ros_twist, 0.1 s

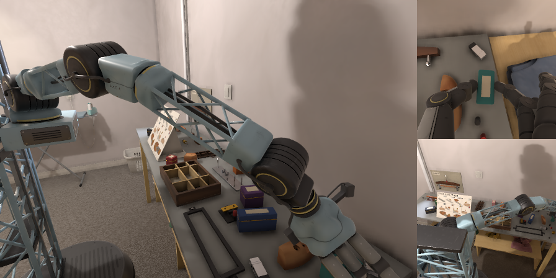R 665 -869 80, 52 -26 -82, -35 -94 8, 32, tips 0 -30 176, 30 112 167, 0 25 178, -30 111 167. Camera 251 -1014 463, 48 83 -30, 86 -51 -2

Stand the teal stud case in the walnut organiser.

twist: {linear: {x: 0.001, y: 0.001, z: 0.045}, angular: {x: 0.00, y: 0.00, z: 0.00}}
gripper: {position: 0.017}
thumb: {thumb_x: 0.000, thumb_y: -0.025, thumb_z: 0.009}
index: {index_x: 0.000, index_y: -0.025, index_z: 0.019}
middle: {middle_x: 0.000, middle_y: 0.004, middle_z: 0.013}
ring: {ring_x: 0.000, ring_y: -0.028, ring_z: 0.020}
